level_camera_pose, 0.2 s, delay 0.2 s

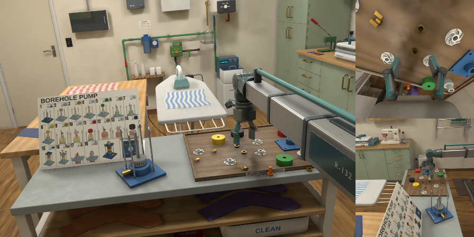R 220 509 1093, 0 100 0, 85 0 52, 67. Camera 581, -3 35 94, 100 8 0
R555627523500600500585500552067

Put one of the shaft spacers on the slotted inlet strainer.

R555630524500600500585500552033
